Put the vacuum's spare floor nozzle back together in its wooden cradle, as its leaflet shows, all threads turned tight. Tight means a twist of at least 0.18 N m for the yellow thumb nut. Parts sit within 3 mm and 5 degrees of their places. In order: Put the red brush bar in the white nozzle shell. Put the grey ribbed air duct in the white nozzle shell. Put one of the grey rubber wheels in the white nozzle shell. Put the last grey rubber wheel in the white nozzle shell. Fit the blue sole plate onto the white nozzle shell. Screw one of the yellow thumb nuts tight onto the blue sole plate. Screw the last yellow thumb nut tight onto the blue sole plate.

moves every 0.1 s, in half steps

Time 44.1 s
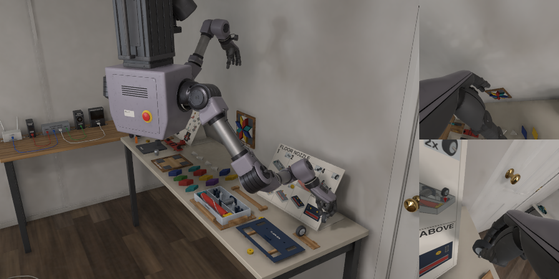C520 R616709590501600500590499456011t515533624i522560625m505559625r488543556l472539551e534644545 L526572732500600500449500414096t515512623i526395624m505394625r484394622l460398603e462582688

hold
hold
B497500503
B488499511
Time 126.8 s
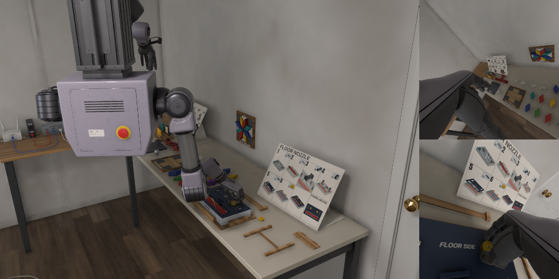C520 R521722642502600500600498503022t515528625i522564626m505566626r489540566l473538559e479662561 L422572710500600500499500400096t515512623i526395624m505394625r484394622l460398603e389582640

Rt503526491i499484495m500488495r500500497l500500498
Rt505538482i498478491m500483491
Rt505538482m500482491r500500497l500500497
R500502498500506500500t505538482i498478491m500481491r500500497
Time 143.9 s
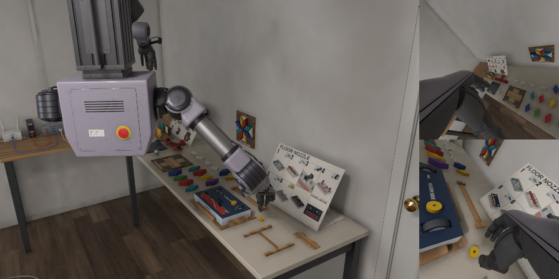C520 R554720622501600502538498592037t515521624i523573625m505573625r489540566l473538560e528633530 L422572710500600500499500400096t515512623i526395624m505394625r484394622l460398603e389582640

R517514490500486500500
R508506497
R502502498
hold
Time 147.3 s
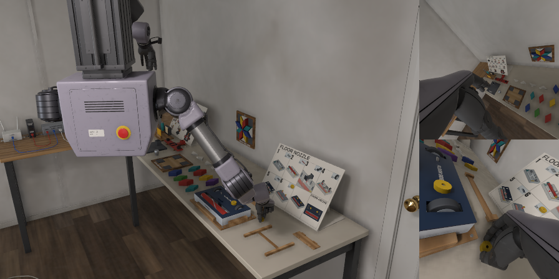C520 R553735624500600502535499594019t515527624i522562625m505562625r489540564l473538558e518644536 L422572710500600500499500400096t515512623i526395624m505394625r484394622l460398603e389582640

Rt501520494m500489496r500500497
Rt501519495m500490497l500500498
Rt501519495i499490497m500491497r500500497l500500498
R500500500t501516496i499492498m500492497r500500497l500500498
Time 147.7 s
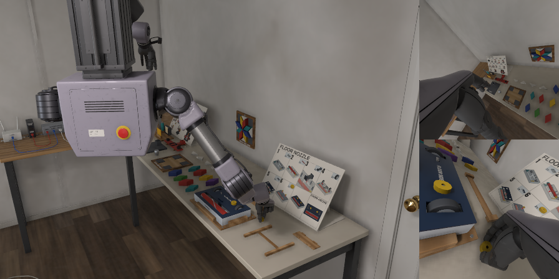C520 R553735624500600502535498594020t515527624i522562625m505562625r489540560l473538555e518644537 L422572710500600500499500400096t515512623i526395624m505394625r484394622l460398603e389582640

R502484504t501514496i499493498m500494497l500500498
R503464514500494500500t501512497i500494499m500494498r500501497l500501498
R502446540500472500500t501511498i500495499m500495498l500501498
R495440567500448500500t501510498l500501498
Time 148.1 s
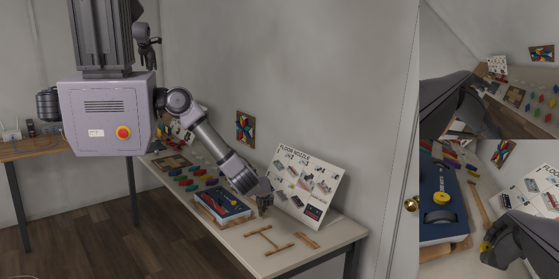C520 R553727629500600502523498597021t514526625i522562626m505562625r488541557l473539553e523640537 L422572710500600500499500400096t515512623i526395624m505394625r484394622l460398603e389582640

R481444582500430500500t501509498m500495498r500501499l500501498
R466458580500422500500t501508498i500496498m500496498r500502499
R456468575500418500500t501507499i500496499m500497499r500501500
R451474573500420502500r500500501l500500501
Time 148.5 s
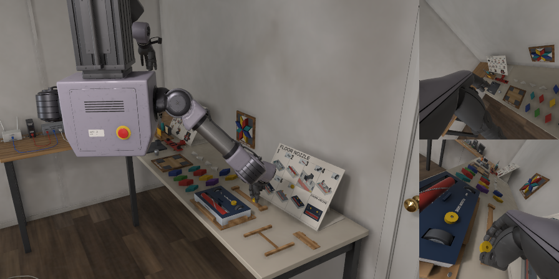C520 R546719645500600501469499595021t515526625i522562625m505562625r488542556l472540551e530637550 L422572710500600500499500400096t515512623i526395624m505394625r484394622l460398603e389582640

R445478570500420502500t501510498i500495499m500495498
R441484569500418502500t501511497
R438488565500418502500t501509498r500501499l500501499
R438492561500422500500t501508498i500496499m500496499
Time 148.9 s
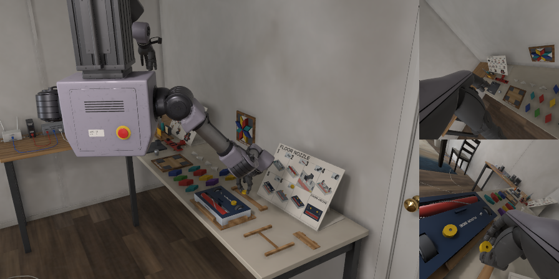C520 R534716658498600502422498563021t515526625i522562626m505562625r488543557l472540552e524642573 L422572710500600500499500400096t515512623i526395624m505394625r484394622l460398603e389582640

R432494559500422500500r500501500
R426498558500420500500r500500501
R421500551498422500500l500499501
R414504543498424498500
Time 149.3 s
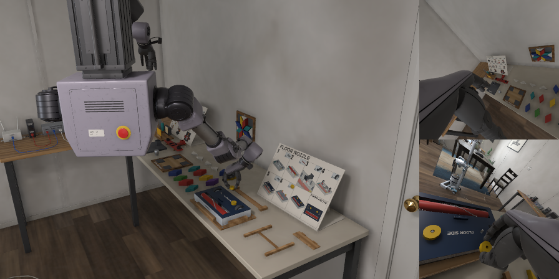C520 R520716668497600501402497518021t515526624i522562626m505562626r488543557l472540551e509640602 L422572710500600500499500400096t515512623i526395624m505394625r484394622l460398603e389582640

R423504528498442498500
R439506514498462498500
R466506504498480498500
R484504500m500496498r500499500
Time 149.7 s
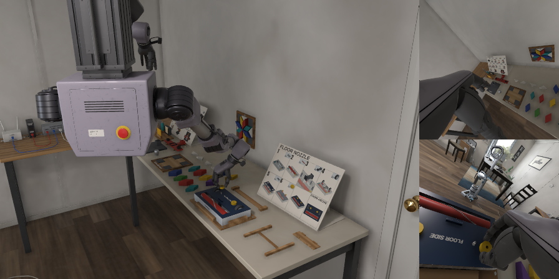C520 R507717672498600500401498486021t515526624i522562626m505562626r488543557l472539552e498634616 L422572710500600500499500400096t515512623i526395624m505394625r484394622l460398603e389582640

hold
R498502498
Rt500508498i500495498
Rt500509498m500495498
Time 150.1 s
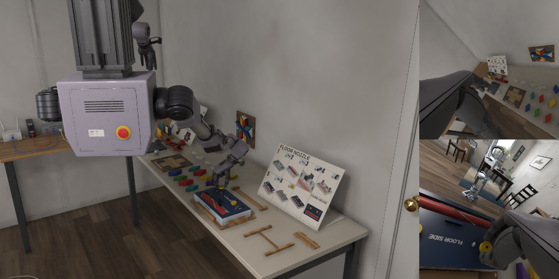C520 R507717672498600500401498486021t515526624i522562626m505562625r488542557l472539552e498634616 L422572710500600500499500400096t515512623i526395624m505394625r484394622l460398603e389582640

Rt500510498r500501499l500501499
Rt501513497i500494498m500494497
Rt501515496i499493498m500493497
Rt501516496
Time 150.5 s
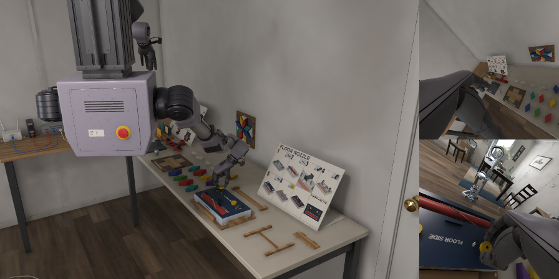C520 R507717672498600500401498486020t514526624i522562625m505561625r488543556l472540551e498634616 L422572710500600500499500400096t515512623i526395624m505394625r484394622l460398603e389582640

R502500498t502517496i499492498m500493497
R501504490r500500499
R500508480t502516496
R497510474t501514497i499493498
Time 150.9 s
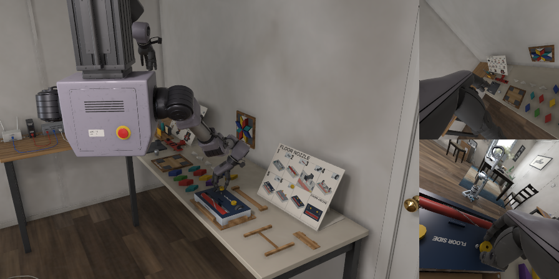C520 R507718669498600500401498486020t515527624i522562625m505562625r488543556l472540551e498637613 L422572710500600500499500400096t515512623i526395624m505394625r484394622l460398603e389582640

R497508476t501512497i500494498m500494498
R498510482t501511497m500495498
R499512490t501510498
R500512498i500495499
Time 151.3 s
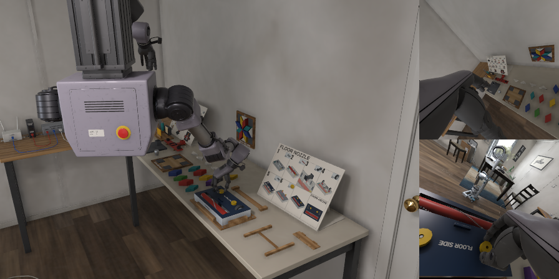C520 R506720666498600500401498486021t515526625i522562625m505562625r488543555l472540551e499641607 L422572710500600500499500400096t515512623i526395624m505394625r484394622l460398603e389582640

R500510500
R500508500t501512497
Rt501511497i500494498
Rt501510498i500495498m500495499
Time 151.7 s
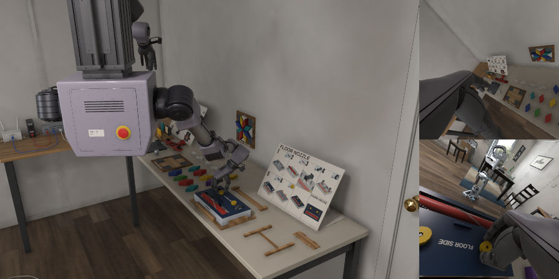C520 R506721666498600500401498486021t514526624i522562626m505562625r488543555l472540551e499640609 L422572710500600500499500400096t515512623i526395624m505394625r484394622l460398603e389582640

Rt501509498
R500500500500508500500t501510498i500494498m500494498
R500502500500544500500t501511498
R500502502500584500500
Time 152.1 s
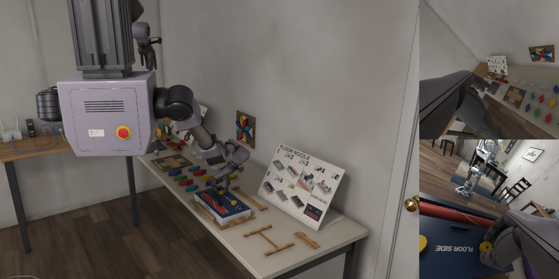C520 R506721667498600500400498507021t514526625i522562625m505562625r488543555l472540551e500643604 L422571710500600500499500400096t515512623i526395624m505394625r484394622l460398603e389582640

R500502500500608500500m500495498
R500500502500614500500
R500500502502616502500t502509498i500495499m500495498
R500502502502616502500
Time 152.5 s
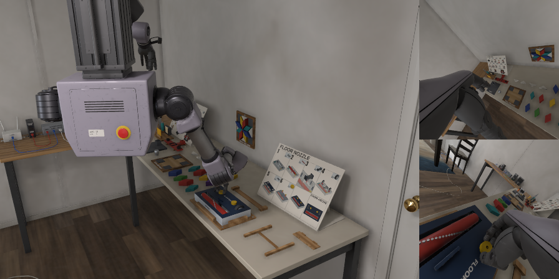C520 R506721667499600501436499577021t514526625i522562625m505562625r488543555l472540551e504653577 L422572710500600500499500400096t515512623i526395624m505394625r484394622l460398603e389582640

R500502502502616500500t502508498m500496498r500500501
R500502502502618500500
R502500502502618500500i500496499
R502500502500616498500t501510498i500495498m500495498
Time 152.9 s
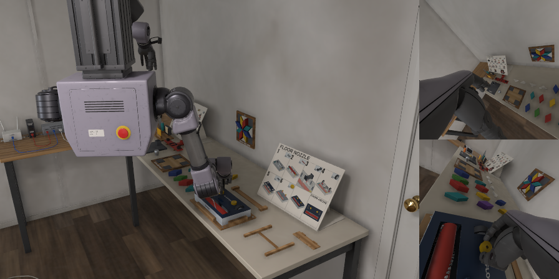C520 R507721668499600501514499599021t515526624i522562626m505562625r488543556l472540551e491660565 L422572710500600500499500400096t515512623i526395624m505394625r484394622l460398603e389582640

R502502502500614498500t501511498i500494498m500494498
R504502502500614498500t501512497i499493498
R504500502500618496500t502514497m500493498
R504500502498616496500m500494498r500500499
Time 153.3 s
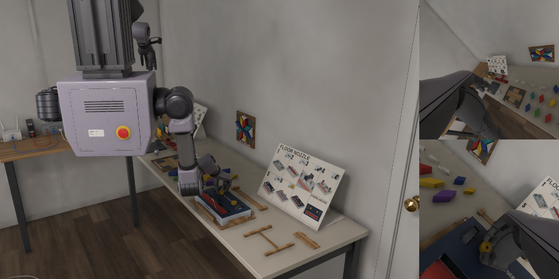C520 R507722668500600501582499557020t515526625i522561625m505561625r488543556l472540551e475662571 L422572710500600500499500400096t515512623i526395624m505394625r484394622l460398603e389582640

R504500500498616498500
R504500498498614498500t501512497i500495498m500495498
R502500498498618498500t501511498i500496499m500496499
R502500498498616498500t501510498m500497499
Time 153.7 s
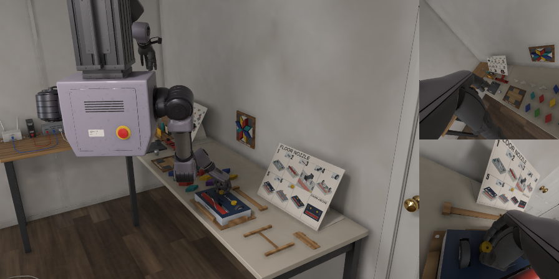C520 R508722667500600501598500479021t514525625i522561625m505561625r488543555l472540551e469657591 L422572710500600500499500400096t515512623i526395624m505394625r484394622l460398603e389583640

R502500496498616498500
R502500496496612500500t502508498i500497499m500497499
R502498496496580500500t501503500i500499500m500499500
R502498496496538500500t501500500i500501500m500500501
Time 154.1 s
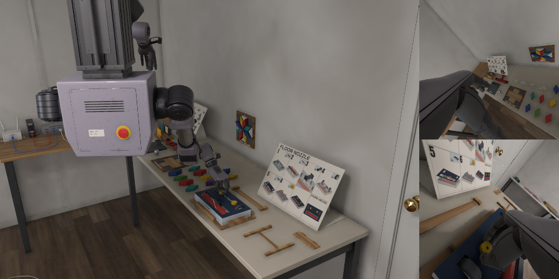C520 R508722667501600500565499424022t514524625i522561625m505562625r488543555l472540551e471644613 L422572710500600500499500400096t515512623i526395624m505394625r484394622l460398603e389583640

R500500496498514500500t500499500m500501500
Ri500501500
Rt500500499i500502500m500502500
Rt500498500i500503500m500503500
Rt501495500i501508500m500508500r500499503l500499502
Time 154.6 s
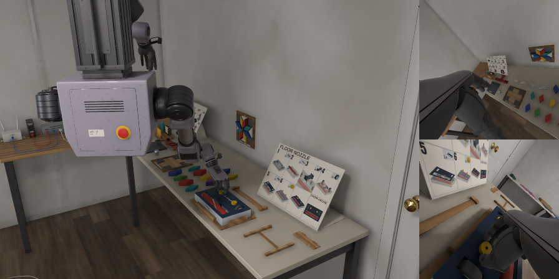C520 R508722667501600499562499422026t514522625i522563625m505563626r488543555l472540551e472642615 L422572710500600500499500400096t515512623i526395624m505394625r484394622l460398603e389582640

Rt501496500i501508500m500508500r500498506l501498505
Rt501499500r500498508l501498506
Rt501502500r500498506l500498505
R498500502500482500500t500504500i500500501r500499504l500499503
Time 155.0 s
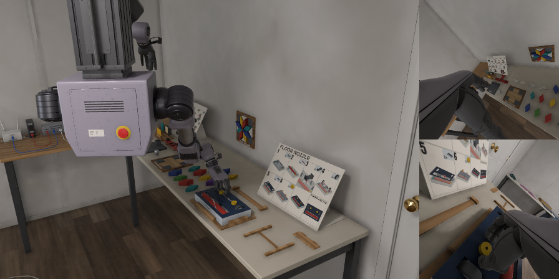C520 R508722666500600499562499422037t515519625i523571625m505571626r489541562l473538556e472642615 L422572710500600500499500400096t515512623i526395624m505394625r484394622l460398603e389582640

R497500506500440500500i500499500r500500503l500500502
R493502507500402500500t500502500i500499500m500499500r500500502
R494502503502390498500l500500501
R498500502502388498500
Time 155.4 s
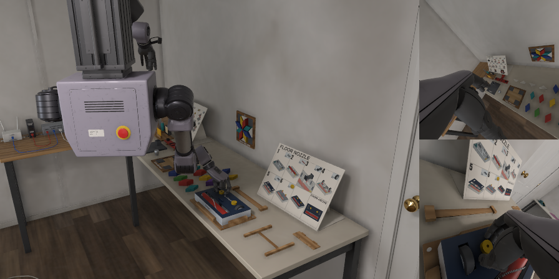C520 R507722668501600499591499460033t515522625i523570626m505571626r489540566l473538559e468654598 L422572710500600500499500400096t515512623i526395624m505394625r484394622l460398603e389582640

R498500498502384500500
R500500498502382500500
R500500498502384500500
R500498500502384500500
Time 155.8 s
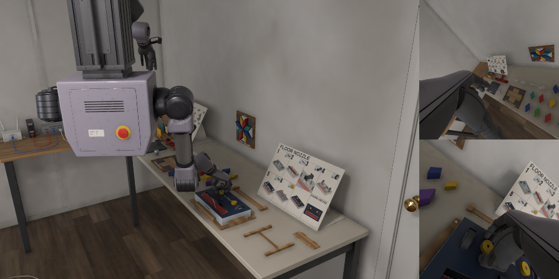C520 R507722668501600500588500548033t515522625i523570626m505571626r489540566l473538559e471661576 L422572710500600500499500400096t515512623i526395624m505394625r484394622l460398603e389582640

R500498500504384500500
R500498500504384500500
R500498500502388500500
R500498500502388502500
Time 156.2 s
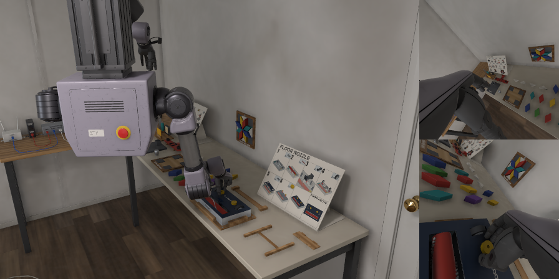C520 R506722667501600501524499597033t515522625i523570626m505571626r489540566l473538559e485662565 L422572710500600500499500400096t515512623i526395624m505394625r484394622l460398603e389582640

R500498500502388502500
R500498498500386502500
R500498500500384502500
R502498500500386504500
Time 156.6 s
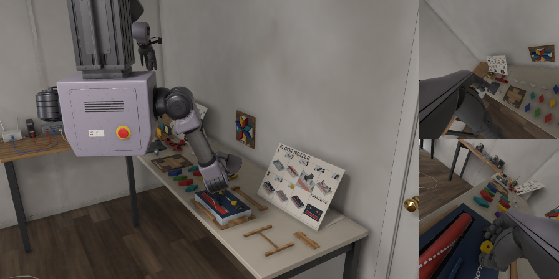C520 R507722667501600501446499584032t515523625i523570626m505569625r489540566l473538559e502656572 L422572710500600500499500400096t515512623i526395624m505394625r484394622l460398603e389582640

R500500498500386504500m500502500
R500500500498384502500
R502498502498392502500
R502498502498400502500t499502500i500498500m500498500
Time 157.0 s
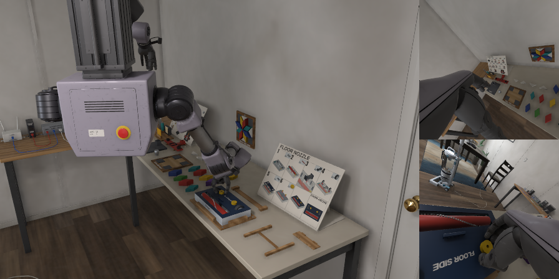C520 R507722667499600501402499519033t515523625i523570626m505571625r489540566l473538559e503647596 L422572710500600500499500400096t515512623i526395624m505394625r484394622l460398603e389583640

R498496498498430502500t500505500i499495500m500495500
R496496498498466502500t500505500i499494500m500495500
R500498496498488500500t500505500i499494500m500495500
Rt500504499i500498499m500499499
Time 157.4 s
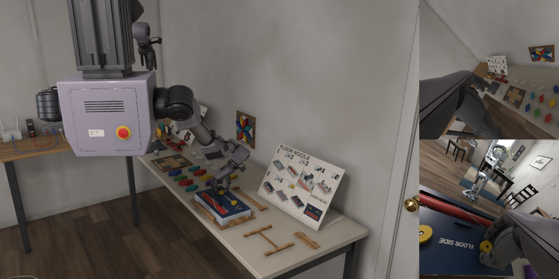C520 R507722667498600500401498487024t515526625i522565626m505566625r489540566l473538559e499639610 L422572710500600500499500400096t515512623i526395624m505394625r484394622l460398603e389582640

Rt501515496i500494498m500495498r500500498l500500499
R498500500t503526491i499489496m500490496r500500497l500500497
Rt504531488i499486495m500487495
Rt505530488i499485495m500487494r500500497
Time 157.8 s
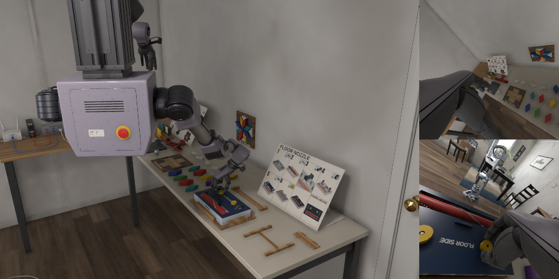C520 R507722667498600500401498486020t514529624i522564625m505564624r489540563l473538557e499639610 L422572710500600500499500400096t515512623i526395624m505394625r484394622l460398603e389582640

R500500500500512500500t505530488i499484494m500486494r500500497l500500498
R500502502500546500500t505528489i499484495l500500498
R500502500500580500500t504527490i499485495m500487495r500500497l500500498
R500500498500600500500t503525491i499486496m500489496l500501498
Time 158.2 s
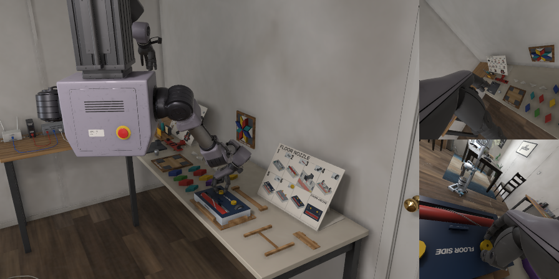C520 R507722667498600500401498516019t515530624i522564625m505564624r489540560l473538555e502646598 L422572710500600500499500400096t515512623i526395624m505394625r484394622l460398603e389582640

R500500498500610500500t503523492i499487496r500501497l500501498
R498500500500612500500t503521493i499488496m500490496l500501498
R498500500502616500500t503519494i499489497m500491497r500501498l500501498
R500500502502616500500t503518495r500501499
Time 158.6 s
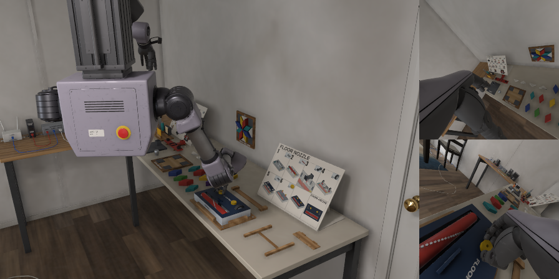C520 R506722667499600500443499582020t514529624i522564625m505564625r488541557l473539552e502655573 L422572710500600500499500400096t515512623i526395624m505394625r484394622l460398603e389582640

R500502502502616500500t503518495i499490497m500492497r500501499l500501499
R500500502502614500500t503517495r500501499l500501499
R500500502502612498500t502516495i499491497m500494497r500501499
R500502502500610498500
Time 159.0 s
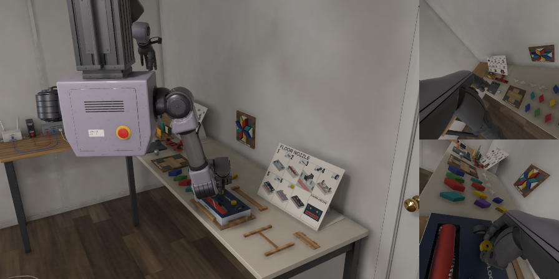C520 R506722667499600501521499598020t515529624i522564625m505564624r488542556l472540551e486661565 L422572710500600500499500400096t515512623i526395624m505394625r484394622l460398603e389582640

R500502502500612498500
R502500502500614496500t502519494i499490497m500492497
R502500502498616496500t503522493i499489497m500491497
R502500502498616498500t503523492
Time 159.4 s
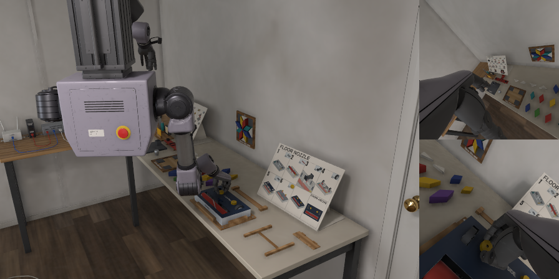C520 R507722668500600501585500552020t515529624i522564625m505563624r488543556l472540551e472662574 L422572710500600500499500400096t515512623i526395624m505394625r484394622l460398603e389582640

R504500502498616498500
R504500500498614498500t503522493
R504500500498614498500m500492497
R504500500496616498500t503521493i499490497
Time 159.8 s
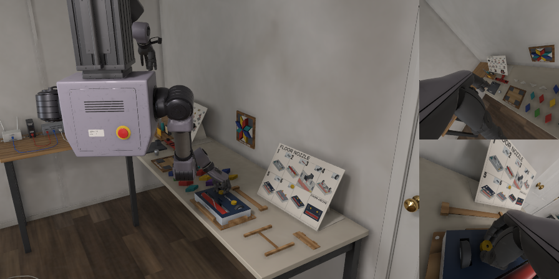C520 R507722668501600501596500473020t515529624i522563625m505563624r488543556l472540551e468655596 L422572710500600500499500400096t515512623i526395624m505394625r484394622l460398603e389583640

R504500500496616500500t502518494i499491497m500493497
R502498498496586500500t501508498i500496499m500497499
R502498498498546500500t501500500i500501500m500499500
R500500496498516500500t501500500m500501500
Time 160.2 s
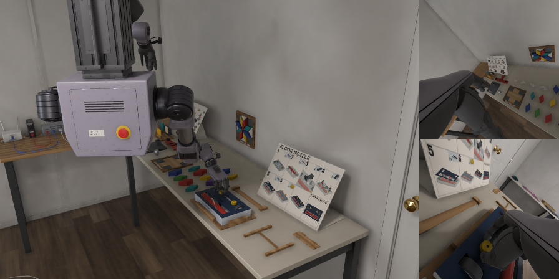C520 R507722668501600499565499424021t514528624i522564625m505564624r488543556l472540551e471642616 L422572710500600500499500400096t515512623i526395624m505394625r484394622l460398603e389583640

R500500498t501500500i500501500
Rt501500500i500501500m500501500
Rt500499500i500502500m500502500
Rt500495500i501506500m500506500r500499502l500499501
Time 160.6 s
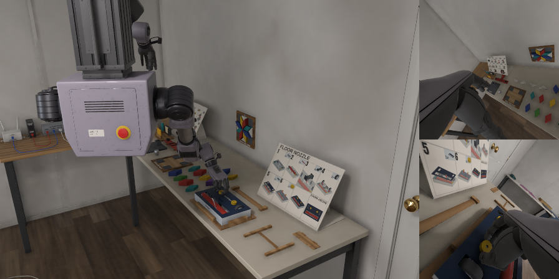C520 R507722668501600499562499422024t515526625i522566625m505565624r488543556l472540551e471641617 L422572710500600500499500400096t515512623i526395624m505394625r484394622l460398603e389582640

Rr500499505l500499504
Rm500504501r500499505
R500500500500486500500t501500500i500501500r500499505l500499505
R498500504500444500500t500501500r500499505l500499504
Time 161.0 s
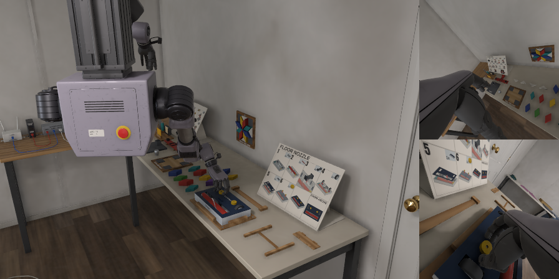C520 R508722668501600499565499424035t515521625i523571625m505571625r488541561l473539555e471642616 L422572710500600500499500400096t515512623i526395624m505394625r484394622l460398603e389582640

R496502502500406500500r500499505l500499504
R496502498502388500500t500501500
R498500498502384500500
R498500500502384498500l500500501
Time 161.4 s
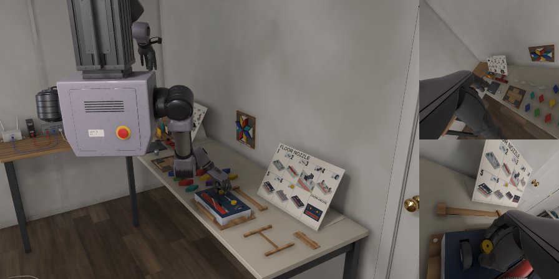C520 R507722668500600500599500486033t515523625i523571625m505571625r489540566l473538559e468656593 L422572710500600500499500400096t515512623i526395624m505394625r484394622l460398603e389582640

R498500500502382498500
R500500500502386500500
R500498500502386500500
R500498498502384500500
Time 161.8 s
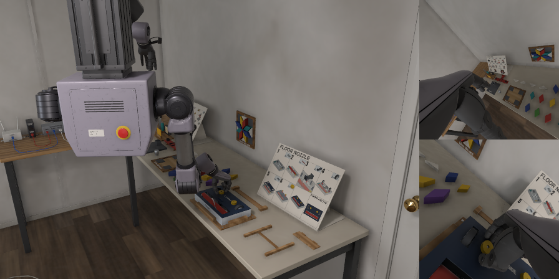C520 R507722668501600500577499564033t515523625i523571625m505571625r489540566l473538559e473662573 L422572710500600500499500400096t515512623i526395624m505394625r484394622l460398603e389582640

R498500498502386500500
R500498500504386502500
R500498500502388502500
R500498498502388502500
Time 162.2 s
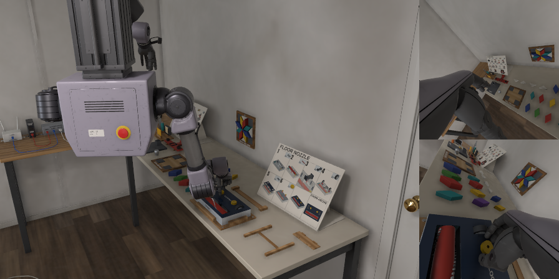C520 R506722668501600501506499600033t515523625i523571625m505571625r489540566l473538559e489661565 L422572710500600500499500400096t515512623i526395624m505394625r484394622l460398603e389582640

R498498500502386502500
R502498500500382502500
R502498500500382502500
R500498500500384504500
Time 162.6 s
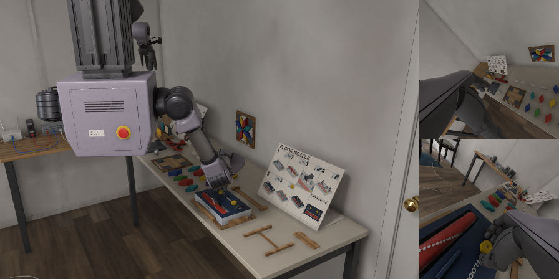C520 R507722668501600501431499572032t515523625i523571625m505569625r489540566l473538559e503654576 L422572710500600500499500400096t515512623i526395624m505394625r484394622l460398603e389583640

R498500498498388504500
R502498502498394502500
R502498502498400502500t500501500m500499500
R498498500498426502500t500504500i500496500m500496500
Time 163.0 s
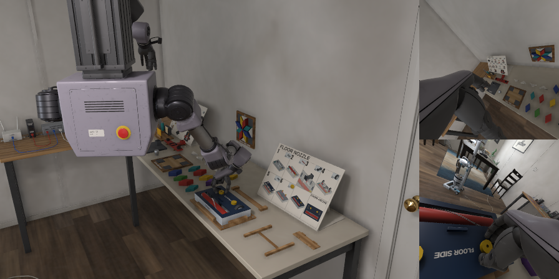C520 R507722667499600501401499513033t515523625i523571625m505571625r489540566l473538560e501644603 L422572710500600500499500400096t515512623i526395624m505394625r484394622l460398603e389583640

R496496498498460502500t499505500i500495500m500495500
R498498496498486500500t500505500m500495500
Rt500500499i500495500m500496500
Rt501507498i500498499m500498499
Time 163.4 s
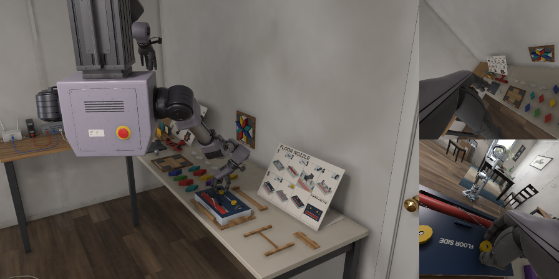C520 R507722667498600500401498487025t515526625i522566625m505565625r489540566l473538559e499639611 L422572710500600500499500400096t515512623i526395624m505394625r484394622l460398603e389582640

Rt502519495i499493498m500493497r500500498l500500498
Rt503528491i499490496m500490495r500500497
Rt503527490i499488496m500488494l500500497
Rr500500497
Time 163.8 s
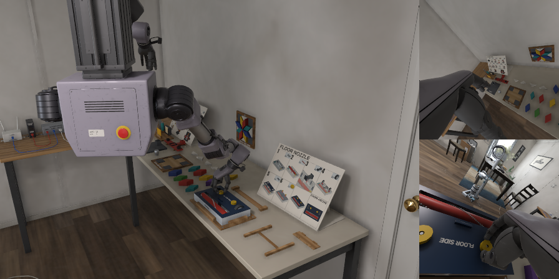C520 R507722667498600500401498487020t515529624i522564625m505564625r489540563l473538557e498639611 L422572710500600500499500400096t515512623i526395624m505394625r484394622l460398603e389582640

Rt503526491i499487496m500487495r500500497l500500498
Rl500500498
Rt503525491r500500497l500500498
Rt503524492i499488497m500488496l500500498
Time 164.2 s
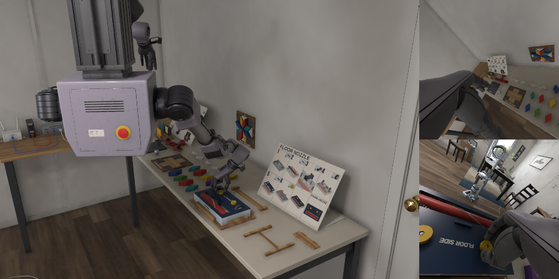C520 R507722667498600500401498487019t514529624i522564625m505564625r489540560l473538555e498639611 L422572710500600500499500400096t515512623i526395624m505394625r484394622l460398603e389582640

Rt503522493i499489497m500489496r500501497l500501498
R498500502500512500500t503520494i499490497m500490496l500501498
R500500502500544498500t503519494i499491497m500491496r500501498l500501498
R500500500500576498500t502517495i499492498m500492497r500501498l500501498
